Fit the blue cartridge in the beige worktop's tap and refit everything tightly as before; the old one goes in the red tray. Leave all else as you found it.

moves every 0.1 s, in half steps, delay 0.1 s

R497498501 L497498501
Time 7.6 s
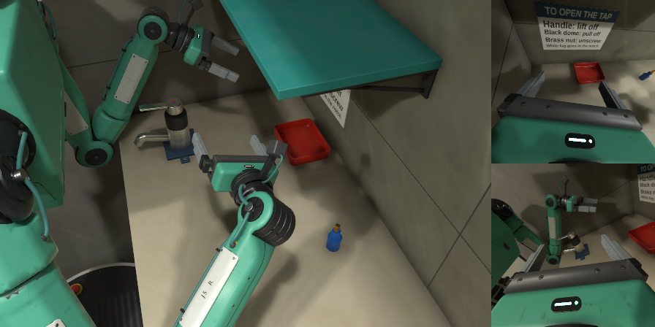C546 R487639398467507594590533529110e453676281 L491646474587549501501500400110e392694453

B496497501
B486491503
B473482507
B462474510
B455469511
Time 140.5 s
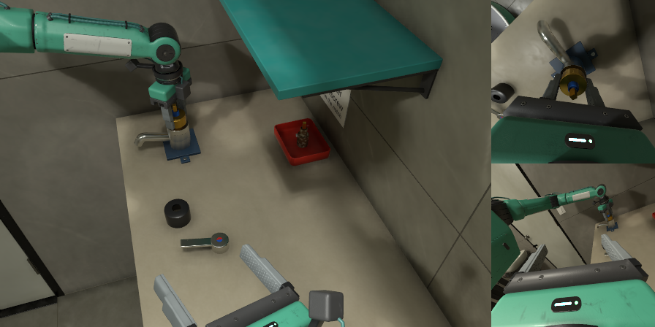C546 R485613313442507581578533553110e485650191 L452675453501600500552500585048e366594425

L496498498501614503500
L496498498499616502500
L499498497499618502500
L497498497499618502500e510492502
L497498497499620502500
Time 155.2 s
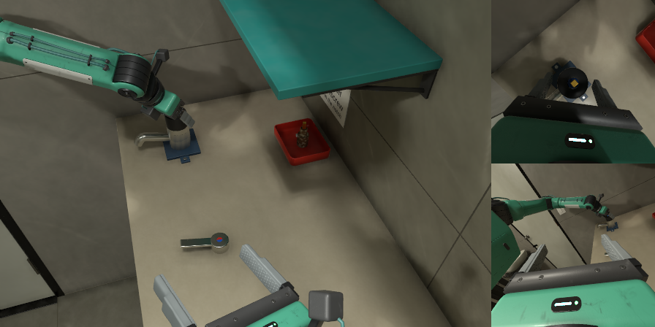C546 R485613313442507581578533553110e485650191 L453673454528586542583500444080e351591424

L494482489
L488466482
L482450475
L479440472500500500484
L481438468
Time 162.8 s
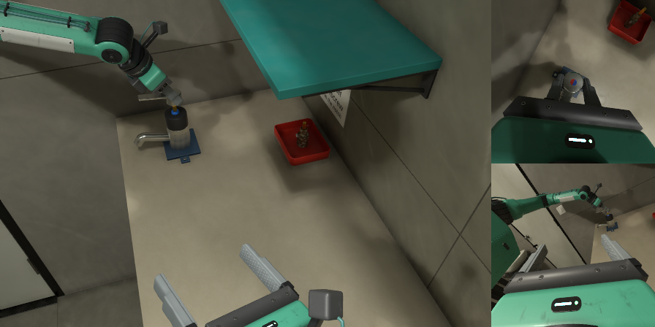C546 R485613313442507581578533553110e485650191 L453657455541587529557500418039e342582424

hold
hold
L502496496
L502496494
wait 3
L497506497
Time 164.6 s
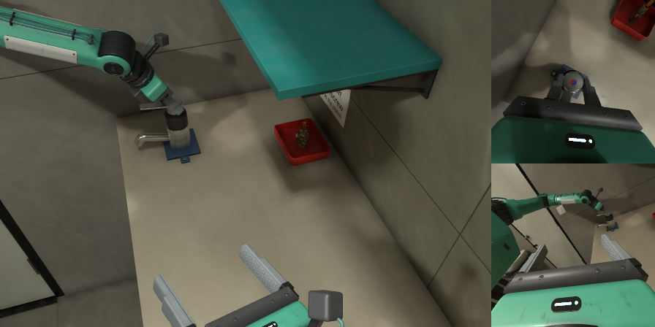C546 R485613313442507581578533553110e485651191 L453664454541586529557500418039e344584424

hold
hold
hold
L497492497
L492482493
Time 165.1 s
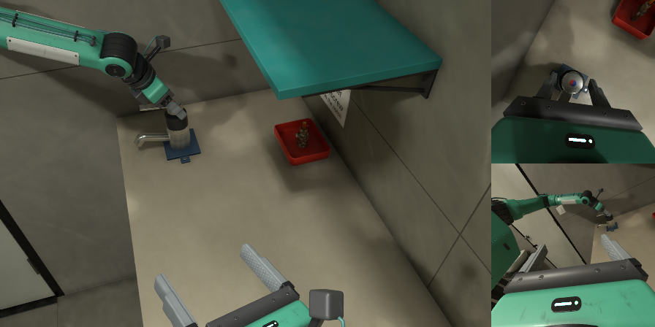C546 R485613313442507581578533553110e485651191 L453665454540587528557500418064e344584424

L486468488
L477450482
L470438479
L459434474
L447438472
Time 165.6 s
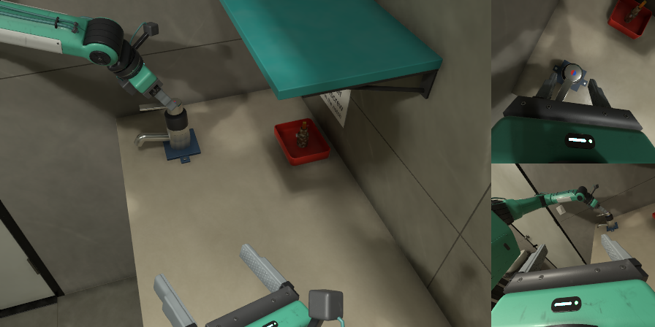C546 R485613313442507581578533553110e485651191 L448654450541587529557500418064e338580423

L437452470
L434468471
L441480476
L455488484
L476494490
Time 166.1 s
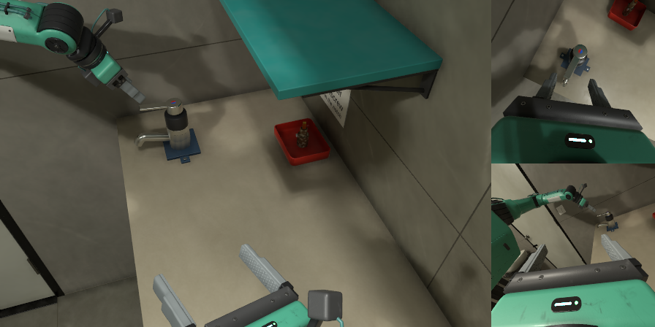C546 R484613313442507581578533553110e485651191 L432644444541587529557500418064e322573417

hold
L499498497
hold
hold
hold
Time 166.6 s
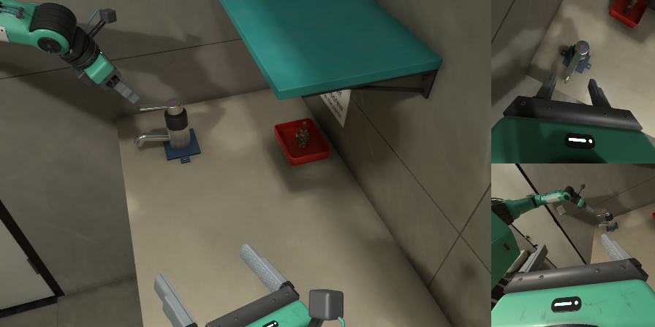C546 R485613313442507581578533553110e485651192 L430644443540587528557500418064e319572415

hold
hold
hold
hold
hold
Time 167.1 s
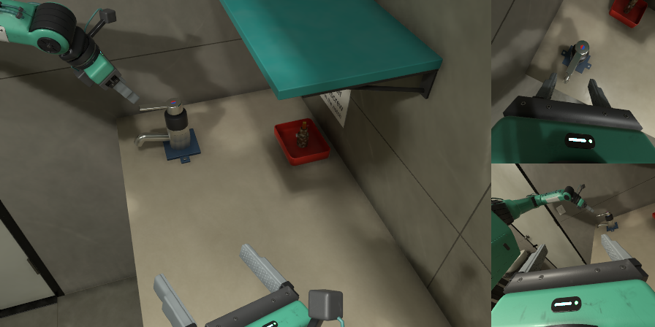C546 R485613313442507581578533553110e485651192 L430644443540587528557500418064e319572415

hold
hold
hold
hold
hold
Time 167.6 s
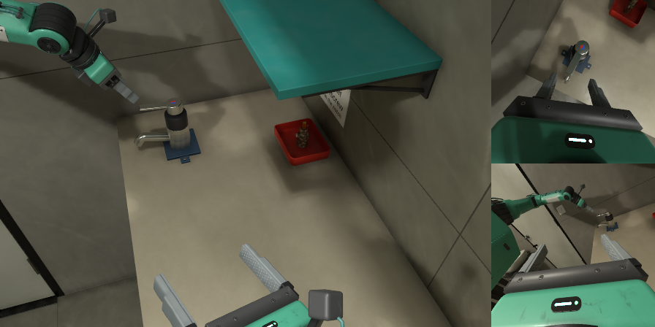C546 R485613313442507581578533553110e485651192 L430644443540587528557500418064e319572415

done
